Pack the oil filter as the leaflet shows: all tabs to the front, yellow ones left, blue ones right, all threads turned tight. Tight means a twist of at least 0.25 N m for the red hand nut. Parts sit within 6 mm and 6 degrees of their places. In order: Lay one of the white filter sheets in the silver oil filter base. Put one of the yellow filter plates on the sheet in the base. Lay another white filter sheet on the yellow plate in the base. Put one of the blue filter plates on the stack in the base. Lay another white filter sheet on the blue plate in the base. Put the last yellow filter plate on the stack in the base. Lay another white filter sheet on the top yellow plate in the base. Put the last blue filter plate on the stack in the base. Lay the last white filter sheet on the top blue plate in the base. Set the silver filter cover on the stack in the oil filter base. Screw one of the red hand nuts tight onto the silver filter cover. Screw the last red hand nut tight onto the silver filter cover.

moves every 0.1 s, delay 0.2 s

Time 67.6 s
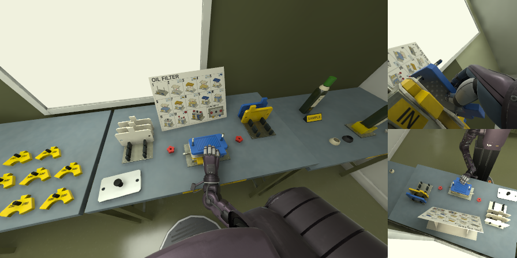C550 R516629324507531595492405531008t511527604i518547605m503548604r489547602l478544591e563623229 E480550

Rr501495498l500501500
Rl499498500
hold
R499501499t500522492i499487495m500495498r500497499l500499500
Rt500501500i500499500m500499500r499500500l501502500e498499496
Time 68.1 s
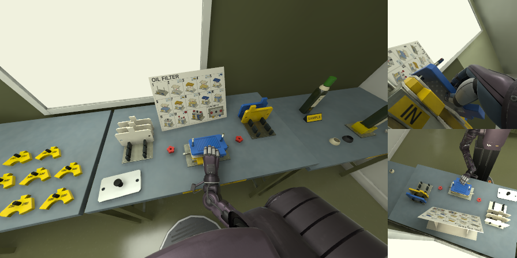C550 R517629324507532595492406532008t512527604i518547605m503548604r489547602l477547591e563623229 E480550

Rt500498500i500502500m500502500r500502500l500504500
Rt499497499i500505500m500505500r500505500l500506500
Rt500494499i500510500m500510500r501509500l500508501
Rt500496499m500508501r500509500l500508501
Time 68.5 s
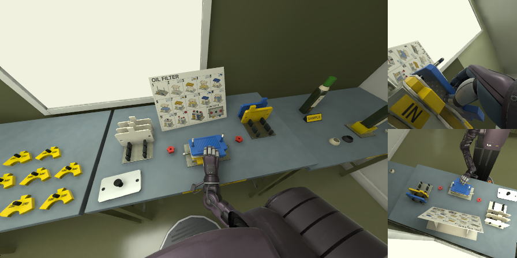C550 R517630324507532594492406533013t512523605i518549605m503549604r489549602l478550591e562623228 E480550

Ri500505500
Rr500503500l499504500
R499501499
Rt501498500
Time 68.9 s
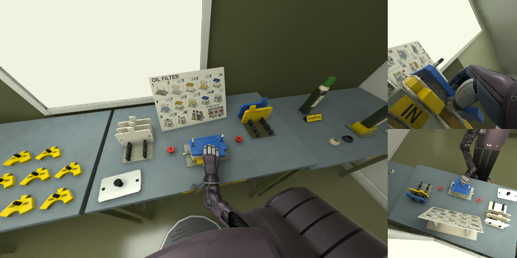C550 R517630324507532594492406533023t512521604i518557605m503557605r489557602l477558592e562623228 E480550

R499501498
R500501496
R501501491
R502502485t500497501
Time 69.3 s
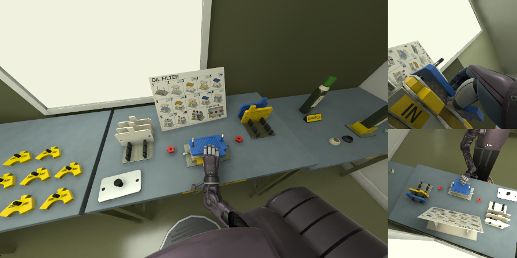C550 R517630323507533594492406533022t513522604i518557605m503557605r489557602l477559592e562623227 E480550

R503501478
R503499474500499500500t499496501
R499492478500496501500
R491483488499492502500t499499500
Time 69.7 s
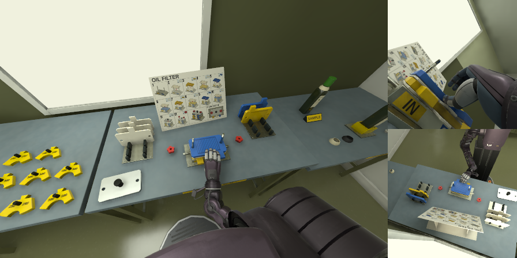C550 R518630316507533594492406533023t513521604i518557605m503557605r489557602l477559592e566621223 E480550

R482474503498487504500t500501500
R474468516496483505500t500502500
R468466523496481506500e495509517
R464467525495481506500e486513519
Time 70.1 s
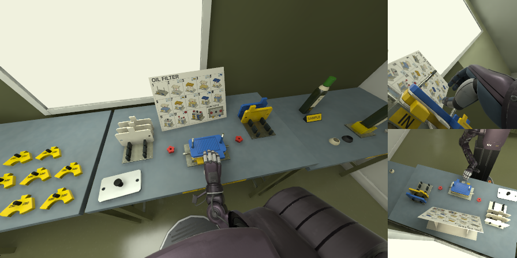C550 R512621316491535593491407535024t513520605i518557605m503557605r489557602l477559592e569619224 E480550

R461473522494482506500
R457480518493484506500e480514529
R453490514490487505500e482513538
R448501511486492504500e478513543
